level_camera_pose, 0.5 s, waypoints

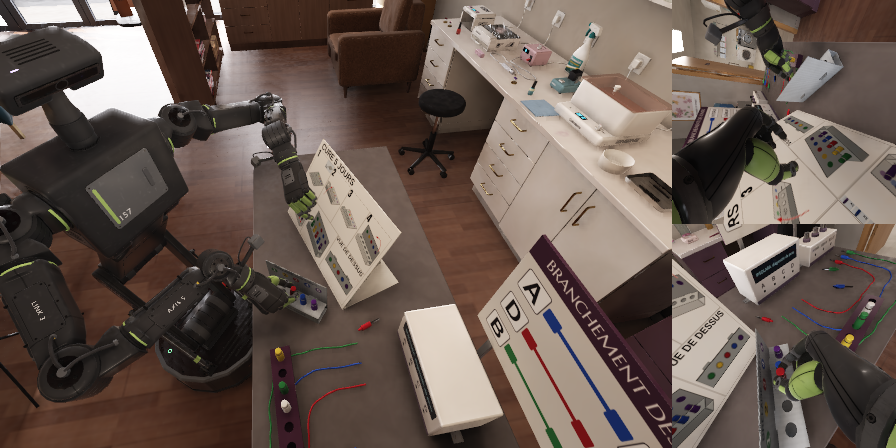R -114 748 406, 40 75 52, 59 22 -78, 2, tips 16 35 124, 16 59 125, 7 45 63, -10 43 56, -22 42 51. L -70 664 618, 57 82 -5, 9 -1 100, 24, tips 15 -20 124, 15 -74 126, 7 -43 74, -10 -40 66, -21 -39 59. Base. Camera 842, 0 76 65, 100 0 0
R471687351540575552559522422002t500500500i500500500m500500500r500500500l500500500 L482666404557582495509499600024t500500500i500500500m500500500r500500500l500500500 B500500500

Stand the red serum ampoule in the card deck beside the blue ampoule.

R471689352545577546560512421000t502512496i502488496 L482666404557582496509499600024m500500499
